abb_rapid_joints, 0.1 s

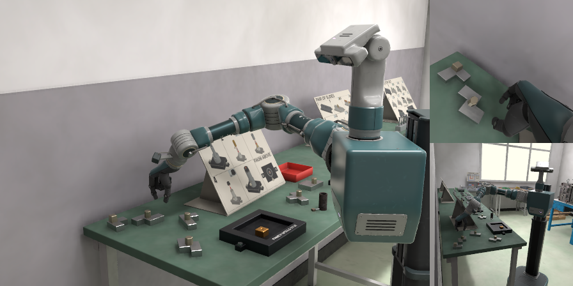R joints 110 61 -123 91 -118 61 -103, 614 -391 70, 0 0 -100, 80 -60 0, 19, tips 15 23 124, 16 71 125, 6 43 75, -10 40 66, -22 39 60. Torso joints 648. Base. Camera 299 1065 610, 9 -97 -23, -100 -9 -1
MoveAbsJ [110.2,61.0,-123.4,91.1,-117.9,61.3,-102.7], vmax, fine, tool0;
g_MoveTo 19.3;
Set_thumb [15.2,22.8,124.1];
Set_index [15.6,71.0,124.9];
Set_middle [6.0,43.2,74.5];
Set_ring [-9.9,40.3,66.4];
Set_little [-21.6,39.4,60.0];
Set_torso [647.8];
Set_base [0.0,0.0,0.0];

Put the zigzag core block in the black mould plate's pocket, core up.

MoveAbsJ [110.2,60.6,-123.2,90.9,-117.8,61.7,-102.3], vmax, fine, tool0;
g_MoveTo 19.5;
Set_index [15.7,70.7,124.9];
Set_middle [6.0,43.4,75.0];
Set_ring [-9.2,40.3,65.9];
Set_little [-21.4,39.4,60.1];
